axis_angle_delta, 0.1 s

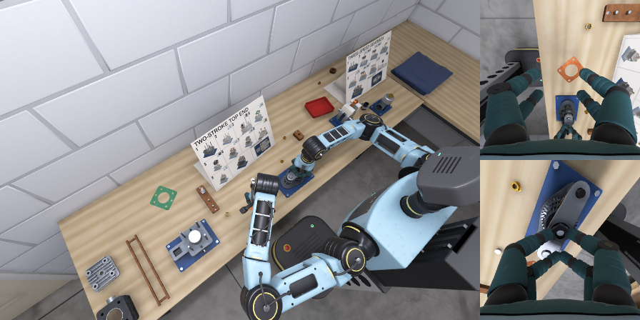R 388 14 116, -1 0 -100, -88 -47 1, 16, tips 19 -15 130, 19 17 130, -19 5 127, -19 -5 126. L 359 303 220, 0 0 -100, 100 -1 0, 53, tips 19 35 131, 19 -35 131, -19 -35 131, -19 35 131. Base. Camera 227 537 1068, 35 -31 -88, -60 -80 4

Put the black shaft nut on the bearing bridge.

right position: 1.2 0.2 -0.1; rotation: 0.00 0.00 -1.00 39.0; gripper: 0.1; thumb: 0.0 1.8 -0.8; index: 0.0 -3.1 -1.8; middle: 0.0 -1.7 -1.0; ring: 0.0 1.7 -1.0
left position: 0.0 0.0 0.0; gripper: 5.3; thumb: 0.0 0.0 0.0; index: 0.0 0.0 0.0; middle: 0.0 0.0 0.0; ring: 0.0 0.1 0.1
base: 0.0 0.0 0.0
